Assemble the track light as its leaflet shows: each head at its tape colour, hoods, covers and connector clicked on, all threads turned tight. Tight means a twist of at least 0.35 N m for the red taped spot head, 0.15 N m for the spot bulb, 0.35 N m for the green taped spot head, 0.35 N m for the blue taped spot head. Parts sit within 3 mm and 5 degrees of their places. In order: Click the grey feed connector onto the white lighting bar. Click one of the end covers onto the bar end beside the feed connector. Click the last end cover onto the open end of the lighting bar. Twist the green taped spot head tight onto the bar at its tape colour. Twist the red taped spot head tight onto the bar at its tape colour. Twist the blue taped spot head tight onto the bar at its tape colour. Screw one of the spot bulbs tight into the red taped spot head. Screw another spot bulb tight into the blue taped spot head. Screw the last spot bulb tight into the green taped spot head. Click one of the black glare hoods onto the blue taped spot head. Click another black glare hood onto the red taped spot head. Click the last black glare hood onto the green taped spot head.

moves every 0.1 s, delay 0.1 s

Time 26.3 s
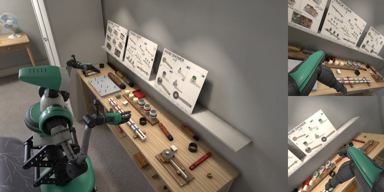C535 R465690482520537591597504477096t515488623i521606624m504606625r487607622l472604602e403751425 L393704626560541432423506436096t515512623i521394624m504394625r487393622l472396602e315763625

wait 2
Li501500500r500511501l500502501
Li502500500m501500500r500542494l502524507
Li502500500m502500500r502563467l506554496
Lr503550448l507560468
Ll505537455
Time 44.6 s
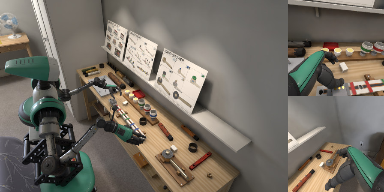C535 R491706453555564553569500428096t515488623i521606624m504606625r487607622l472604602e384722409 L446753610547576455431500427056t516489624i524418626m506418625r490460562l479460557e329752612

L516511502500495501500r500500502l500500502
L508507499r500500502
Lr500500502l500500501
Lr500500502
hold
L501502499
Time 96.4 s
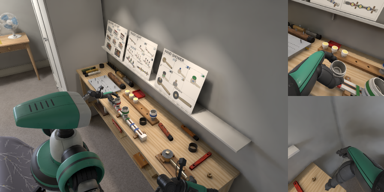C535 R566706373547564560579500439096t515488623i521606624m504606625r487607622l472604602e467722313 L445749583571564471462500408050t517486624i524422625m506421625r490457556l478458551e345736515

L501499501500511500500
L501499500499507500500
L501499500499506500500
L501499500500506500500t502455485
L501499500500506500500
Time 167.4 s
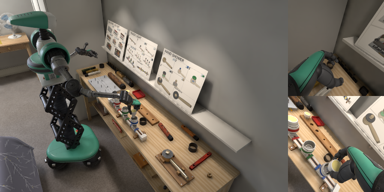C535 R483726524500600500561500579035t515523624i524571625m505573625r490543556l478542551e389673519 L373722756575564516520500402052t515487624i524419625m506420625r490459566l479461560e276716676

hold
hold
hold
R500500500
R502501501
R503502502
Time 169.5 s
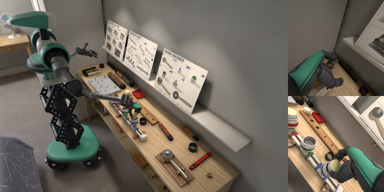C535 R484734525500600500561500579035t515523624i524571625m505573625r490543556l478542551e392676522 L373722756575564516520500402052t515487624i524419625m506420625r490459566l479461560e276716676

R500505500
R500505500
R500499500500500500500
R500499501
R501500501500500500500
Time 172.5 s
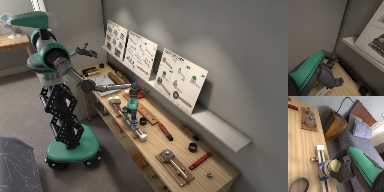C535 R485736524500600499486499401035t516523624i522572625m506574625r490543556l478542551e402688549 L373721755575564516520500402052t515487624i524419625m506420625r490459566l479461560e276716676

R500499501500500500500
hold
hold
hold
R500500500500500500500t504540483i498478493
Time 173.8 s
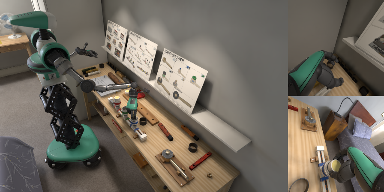C535 R485737524501600498486498401035t516522624i523571625m506573625r490543556l478542551e402688549 L373722756575564516520500402052t515487624i524419625m506420625r490459566l479461560e276716676

R501498501501499501500t501528491i499486496m500485495
R501497502502495501500t500507499i500497499m500496499
R501497503501485500500t500499500i500501500m500501500
R500497502501474500500t500499500i499501500m500501500
R499498501501463500500t500498500i499501500m500501500
R499499501500456500500t500497500i500501500m500501500
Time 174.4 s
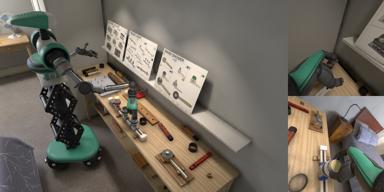C535 R485736524500600500514500401040t516521625i523574625m506576626r490543556l478542551e394692540 L373722756575564516520500402052t515487624i524419625m506420625r490459566l479461560e276716676

R498500500500453500500t500492500i500506500m500506500r500499502l500499501
R498499500500453500500t499493500i501508500m501507500r501496503l501498505
R498499499500453500500t499496500i501505500m501504500r500499505l500499503
R499500499501453500500t499500500i501500500m500499500r500499503l501499505
R499500499501453500500i500498500m500496500r500501505l501499504
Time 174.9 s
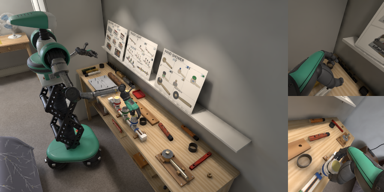C535 R485736525499600499586500448054t516513625i524581625m506583626r490541560l478541555e378690523 L373722756575564516520500402052t515487624i524419625m506420625r490459566l479461560e276716676

R498500499501453500500i500498500
R498500498501454500500t500501500r500501503l500499502
R499500497501455500500r500500502
R500501498501455500500l500500501
R500501499501454500500r500499501
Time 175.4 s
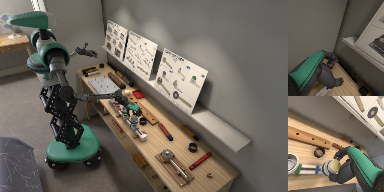C535 R484736525499600499595501532050t515514625i524579625m506579626r490541565l478539559e380682518 L373722756575564516520500402052t515487624i524419625m506420625r490459566l479461560e276716676

R500500500501459500500r500499501
R500500501501466500500
R500500500501480501500
R499499500500493501500
R499499500500499500500
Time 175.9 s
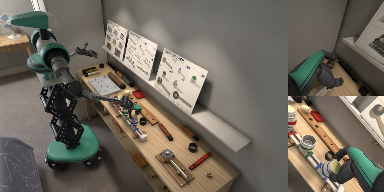C535 R484736525500600500561500579049t515515625i524579625m506579626r490540566l479539560e392678524 L373722756575564516520500402052t515487624i524419625m506420625r490459566l479461560e276716676

hold
hold
R500500500500501500500t500502500i500498500m500497500
R500500500500504500500t500508500i500492500m500494500
R500500499500515500500t500506500i500493500
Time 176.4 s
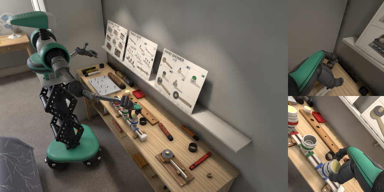C535 R484736525500600500562500578047t515516625i524578625m506577626r490540566l479539560e391678523 L373722756575564516520500402052t515487624i524419625m506420625r490459566l479461560e276716676

R500500499500527500500t500504500i500495500m500494500
R500499500500536500500t500507499i500497500m500496499
R500499500500542499500t502523494i499489497m499488495r500500498l500500498e471512489
R500499500500545499500t504537487i498481495m499480492r500500497l501500497e476518499
R501498500500546499500t505540484i497479494m499478491r500500497
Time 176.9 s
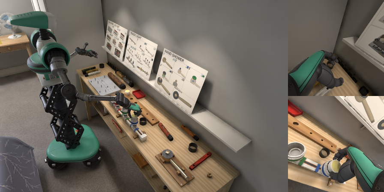C535 R484736525500600500595500530036t515522624i524572625m506574626r490540565l478539558e377684518 L373722756575564516520500402052t515487624i524419625m506420625r490459566l479461560e276716676

R502498500500547500500i497478493m499476491r500500497l501501497
R502498500500548500500t504537486i497479494m500477492r500500497
R502498500499548499500t503534488i498481495m500479493r500500497l500500498
R502498500499548500500t502531490i498484496m500482494r500500497l500500498
R502498500500548500500t502526492i498487497m499485495l500500498
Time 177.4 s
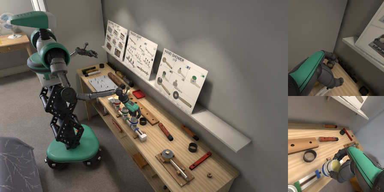C535 R485736525500600500584500445035t516522624i525571625m506573626r490540560l479540554e380692527 L373722756575564516520500402052t515487624i524419625m506420625r490459566l479461560e276716676

R502498500500548500500t501520495i498489498m500488496r500501497l500501498
R501498501499548500500t501517496i498491498m500490497l500501498
R501497501499547500500t502515497i498492498
R501497501500542501500i498493498r499501499l500501499
R501497502500535501500t503518496i499491498m500488496
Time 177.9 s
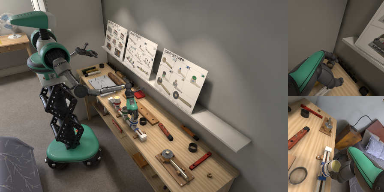C535 R485737524501600500511500401036t514521624i524571626m506573626r491541557l478541551e398691546 L373722755575564516520500402052t515487624i524419625m506420625r490459566l479461560e276716676

R500497502499521500500t504523494i499489497m500486495r499502499
R500496502500508500500t504526493i498487497m500484495
hold
Rm499484494
R499499501500500500500
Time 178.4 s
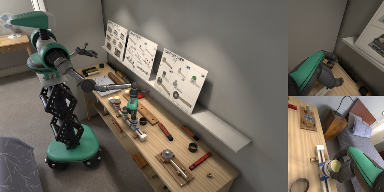C535 R485737524500600500484500401036t514522624i524571626m506574626r490543556l478542551e403687550 L373721755575564516520500402052t515487624i524419625m506420625r490459566l479461560e276716676

hold
hold
hold
R500499500500500500500
hold
hold
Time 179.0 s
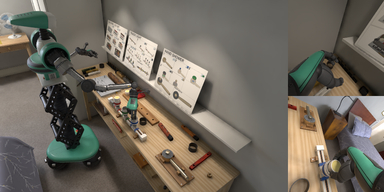C535 R485737524501600500484500401035t515522624i523571626m505573626r490543556l478542551e403687550 L373722756575564516520500402052t515487624i524419625m506420625r490459566l479461560e276716676

hold
hold
R500498502500499500500t502514497i499492498m501491497
R501497503500496501500t500501500i500499500m500499500
R501497503500485501500t500499500i500501500m500501500
R500497502500474500500t500498500i500501500m500501500
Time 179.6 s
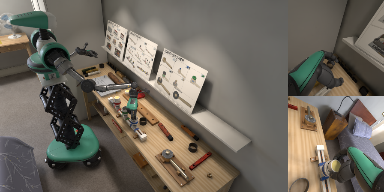C535 R485736524500600500489500401038t515521625i524573626m505575626r490543556l478542551e401689549 L373722755575564516520500402052t515487624i524419625m506420625r490459566l479461560e276716676

R499498501501463500500t500498500i500501500m500501500
R498500501501456500500t500497500i500502500
R498500500500453500500t500494500i500506500m500504499r500499502l500499501
R498500499500452500500t500495500i500505500m501505499r500498506l500499503
R499500499500452500500t500497500m501503499r500500505l500499503
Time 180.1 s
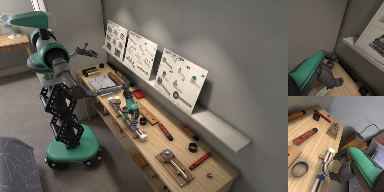C535 R485736525500600500561500421047t515516625i524578626m505579626r490542557l478541552e383693531 L373722756575564516520500402052t515487624i524419625m506420625r490459566l479461560e276716676

R498501499501452500500m501499500r500499503l501498506
R498500499501453500500r500500502
R498500498501453500500r500500502l500500503
R499500498501453500500r500500502l500500502
R500501498501454500500r500500502
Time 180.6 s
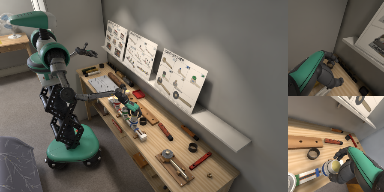C535 R484736526499600499600501498050t515514624i524579626m506579626r490541563l478539558e376686519 L373722756575564516520500402052t515487624i524419625m506420625r490459566l479461560e276716676

R500501498501454500500r500500502
R499501499501454500500r500500502
R500500500501459500500r500499501
R500500500501466500500r500499501
R500499500501480500500
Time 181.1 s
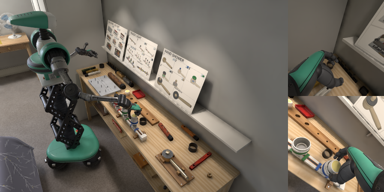C535 R484736525500600499570500571050t515514624i524579626m506579626r490541566l478539559e390679523 L373722756575564516520500402052t515487624i524419625m506420625r490459566l479461560e276716676

R500499500501493500500
hold
hold
R499500500499501500500t500502500i500497500m500497500
R500500500499504500500t500508500i500492500m500495500
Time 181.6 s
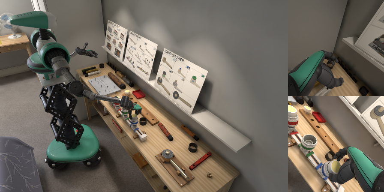C535 R484736525500600500561499579050t515514624i524579626m506579626r490540566l478539559e392678524 L373722756575564516520500402052t515487624i524419625m506420625r490459566l479461560e276716676

R500500500500515500500t500510500i500494500m500494500
R500500499500527500500t500505500i500493500m500494500
R500499499500537500500t500499500m500494500
R500499500500543499500t502515497i499491498m499492497r500500499l501500499e471514490
R500499500500545499500t503532490i498484495m499485494r500500497l501500497e476519500
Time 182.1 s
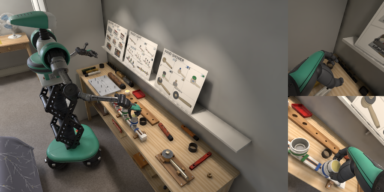C535 R485736525499600500589501545039t514519625i524572626m507574626r490540566l478539559e380683518 L373722756575564516520500402052t515487624i524419625m506420625r490459566l479461560e276716676

R501499500500546499500t504538486i498481494m499481492
R501498500500547499500t504535488m500482493r500500497l501500497
R502497500500548499500i497481494m500481493r500500497l501501498
R502497500500549500500t503531490i497482495m499482494l501501498
R502497500500549500500t503529491i497484496m499484495r500500497l500500498
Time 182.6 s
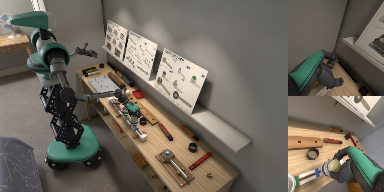C535 R485737525500600501592500461035t515522624i525570625m507573625r490540561l479540555e378692525 L373722756575564516520500402052t515487624i524419625m506420625r490459566l479461560e276715676

R502497500499548500500t503525493i498486497m499486496l500500498
R502497501499548500500t502522494i498488497m500488496r500501497l500500498
R502497501499549500500t502520495i498489497m500489496l500501498
R501497501499548500500t502518496i498490498m500490497r500501498
R501497501500542500500t503517496r500501498l500501499
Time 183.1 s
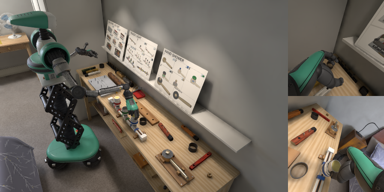C535 R485737524500600500525500403036t514521624i524571626m506574626r490541558l479540552e395693544 L373722755575564516520500402052t515487624i524419625m506420625r490459566l479461560e276715675

R501496501500535500500t503519495i498489497m500488496l500501499
R500496502499522500500t504521495i498488497m500487496r500501499
Rt504523494i498487496m500486495r499502499
Rt505524494i498486496m500485495
hold
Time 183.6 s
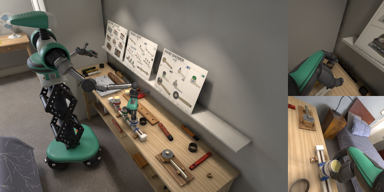C535 R485737524500600499482499402036t514522624i524571626m506574626r490543556l478542551e403687552 L373722755575564516520500402052t515487624i524419625m506420625r490459566l479461560e276715675

R499499501500500500500t505525493i498485496
Rt504525493
hold
hold
R500499500500500500500
hold
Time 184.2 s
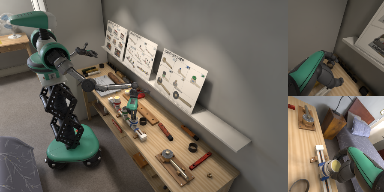C535 R485737524501600499482499402036t515522624i524571626m507574626r489543556l478542551e403687552 L373722756575564516520500402052t515487624i524419625m506420625r490459566l479461560e276715676

hold
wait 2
R501498502500499500500t502514497i499492498m500491497
R501496503501496500500t500501500i500499500m500499500
R501496502501485500500t500499500i500501500m500501500
R501497502500473500500t500498500i500501500m500501500
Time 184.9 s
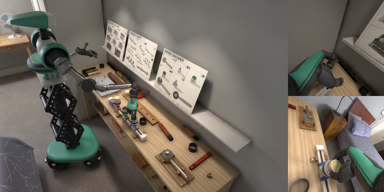C535 R485737524500600500487500401038t515521624i524573626m506575626r489543556l478542551e401689550 L373722755575564516520500402052t515487624i524419625m506420625r490459566l479461560e276715676

R499499502500463500500t500498500i500502500m500501500
R498500501500456501500t500497500i500502500m500501500
R498500499500452500500t500494500i499507499m500504499r500499502l500499501
R499500499500452500500t500496500i499505500r500498506l501498505
R499500499500452500500i500503500m500502499r500499504l500499504
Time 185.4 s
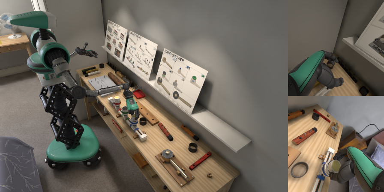C535 R485736525500600500560500420048t515516624i524578625m506579626r490542557l478541551e383694532 L373722756575564516520500402052t515487624i524419625m506420625r490459566l479461560e276715676

R498500499501452500500m500499500r501497504l500499503
R498500499501452500500r501498504l500500502
R498500498501452500500
R499501498501452500500r500500502l501500502
R499501498501453500500r500500502
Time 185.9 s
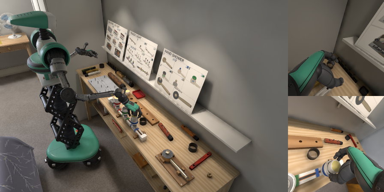C535 R484736525499600499600501498050t515515624i524579626m506579625r491539564l478540556e376687520 L373722756575564516520500402052t515487624i524419625m506420625r490459566l479461560e276715676

R500501498501453500500l500500502
R500501499501453500500r500501501l500500502
R500500500501459500500
R500500500501467501500
R500499500501481501500
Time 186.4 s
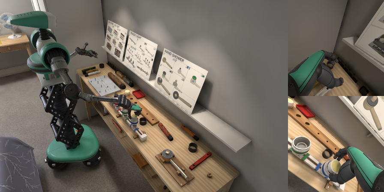C535 R484736525501600499569500572050t515515624i524579626m506579625r491540566l479539559e391679524 L373722756575564516520500402052t515487624i524419625m506420625r490459566l479461560e276715675

R499498500501493500500
hold
hold
R500500500500502500500t500503500i500497500m500497500
R501501500500505500500t500508500i500491500m500491500
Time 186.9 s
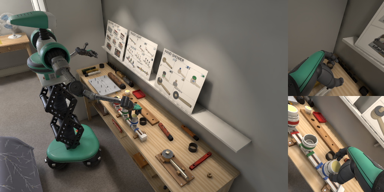C535 R484736525500600500561499579050t515515624i524579626m506579625r491540566l479540559e392679525 L373722756575564516520500402052t515487624i524419625m506420625r490459566l479461560e276715675

R500501500500515500500t501505499i500497499m500498499
R500499499500527500500t501518496i499491498m500492497r499500498l500500499
R500499499500537500500t503533490i498486496m499486495r500500497l500500497
R501498500500543499500t505540485i498480495m499480493r500500497l501500497e470511488
R501498501500546499500m499480493r500500497
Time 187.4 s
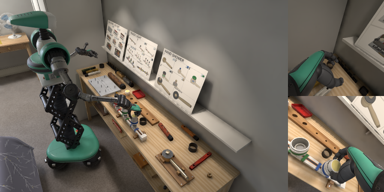C535 R484737525499600500589501545036t515522624i524573625m506574624r490540563l478540557e379683519 L373722756575564516520500402052t515487624i524419625m506420625r490459566l479461560e276715676

R502498501500547499500t504540484i497478494m500478492r500500497l501501498
R502498501500547500500r500500497l500500498
R502497501500548500500t504538485i497480494m500480493r500500497l500500498
R502497500500549499500t504535487i498482495m499481494r500501497l500500498
R502497500500549499500t504532490i498485496m499483495l500501498
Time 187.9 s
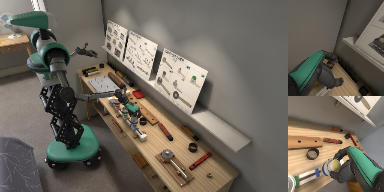C535 R485737525500600501592501460035t514522624i524571625m507573625r490540559l479540554e378690523 L373722756575564516520500402052t515487624i524419625m506420625r490459566l479461560e276715676

R503497501499549500500t503529491i498486497m499485495l500501498
R503497501499550500500t503526492i498488497m500486495r499501499
R502497500500549500500t503524494i498489498m500488496r499501499l500501499
R502497500500548501500t504522494i498490497l500501499
R502497501499543501500i498491498r500501499
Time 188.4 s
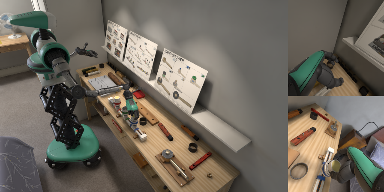C535 R485737524501600501524501403036t513521624i524571625m506573625r490542557l478541552e395692543 L373722756575564516520500402052t515487624i524419625m506420625r490459566l479461560e276715675

R501496502499536501500
R501496502500522500500t506527492i499488497m500486495r500501499
R501496502500508500500t506529491i499485496m500484494
Rt507530491m500483494
Ri498485496
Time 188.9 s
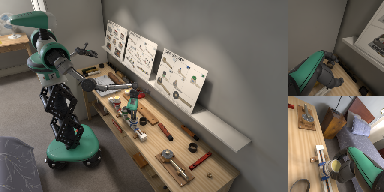C535 R485737524501600500480500402036t513522624i524571625m506574625r490543556l478542551e404687551 L373722755575564516520500402052t515487624i524419625m506420625r490459566l479461560e276715676

R500499501500500500500
hold
R500499501
hold
R500500500500500500500
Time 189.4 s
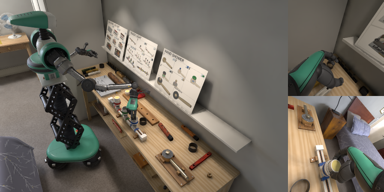C535 R485738524501600499480500402036t514522624i524572625m507574625r490543556l478542551e403687551 L373722756575564516520500402052t515487624i524419625m506420625r490459566l479461560e276715676

hold
hold
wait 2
R501498501501499501500t504517496i498492498m499491497
R502496502501496502500t500502500i500499500m500499500
R502496502500486502500t500499500i500501500m500501500
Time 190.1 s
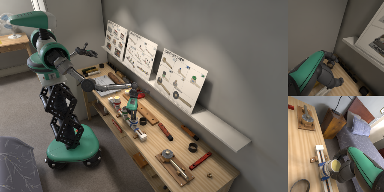C535 R485737524501600500481500402036t514522624i524572625m506574625r490543556l478542551e403687551 L373722756575564516520500402052t515487624i524419625m506420625r490459566l479461560e276715676

R501497502500473501500t500499500i500501500m501501500
R499499501501462501500t500498500i500502500m501501500
R498500501501455500500t500497500i500503500m500501500
R497501500500452500500t500493500i500505500m500505500r500498502l500499501
R498501500500451501500t501495500r500498506l501498505
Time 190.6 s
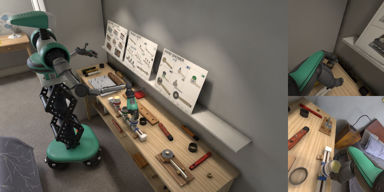C535 R486736525501600500543500409043t514518624i524575625m506577626r490543556l478542551e387693535 L373722756575564516520500402052t515487624i524419625m506420625r490459566l479461560e276715676

R498500499501451501500t501497500m500501499r500500505l500499503
R498500499501451500500r500500503l501499505
R498500499501451500500m500498500r500500502l501499504
R498501499500452500500r500500502
R499501499501453500500t500501500r500500502l500500502
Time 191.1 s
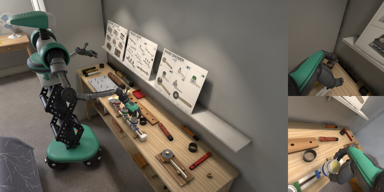C535 R485737525500600499598500479050t515514624i524578625m506579625r490541562l479539558e376688520 L373722756575564516520500402052t515487624i524419625m506420625r490459566l479461560e276715676

R499501498501453500500r500500502
R500500498501453500500r500500502l500500501
R500500499501454501500
R500500500501458500500r500499501
R500500501501465500500r500499501
